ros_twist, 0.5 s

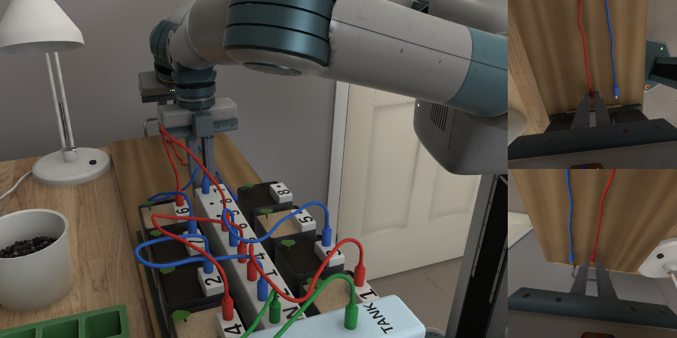R 665 -204 78, 15 -47 -87, 95 30 0, 19. L 568 97 71, -2 5 -100, -95 -31 0, 11. Base. Camera 499 879 520, -3 -89 -46, -100 3 -1

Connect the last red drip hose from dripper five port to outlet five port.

right_twist: {linear: {x: 0.001, y: 0.000, z: -0.043}, angular: {x: 0.00, y: 0.00, z: 0.00}}
right_gripper: {position: 0.019}
left_twist: {linear: {x: 0.000, y: 0.000, z: 0.000}, angular: {x: 0.00, y: 0.00, z: 0.00}}
left_gripper: {position: 0.000}
cmd_vel: {linear: {x: 0.000, y: 0.000}, angular: {z: 0.000}}
